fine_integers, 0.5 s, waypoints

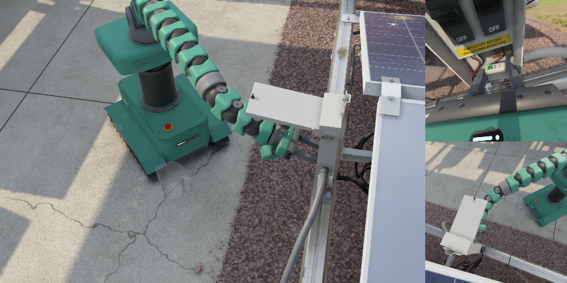R 975 120 695, 73 60 -32, 63 -78 0, 44. Camera 1695 -585 1860, -60 30 -74, 51 86 -7
97458,12026,69488,-21392,-7572,-15406,4420

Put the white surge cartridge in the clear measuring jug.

95574,10141,70086,-21408,-7563,-15381,3848
